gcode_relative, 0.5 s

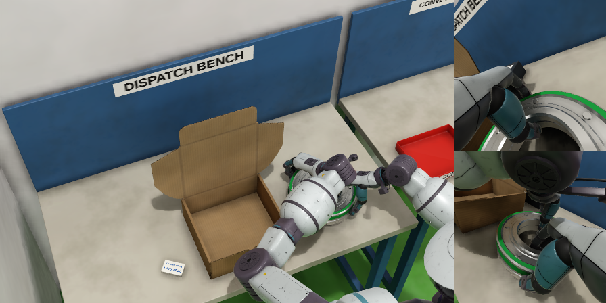R 672 -64 912, -16 30 -94, 82 57 5, 50, tips 21 21 153, 30 91 155, 6 91 155. L 819 35 915, 19 6 -98, -81 -56 -19, 49, tips 21 -21 153, 30 -91 155, 5 -91 154. Base. Camera -406 607 2610, 63 -16 -76, -26 -97 -2

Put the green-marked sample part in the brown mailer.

T1 G91 G1 X-11.7 Y-55.2 Z70.0 A-0.2 B0.4 C1.0 S35.1
T1 M100 (thumb) 0.6 1.6 -0.6
T1 M100 (index) 0.1 1.1 0.1
T2 G91 G1 X-14.3 Y-52.2 Z67.9 A0.2 B0.1 C1.0 S33.8
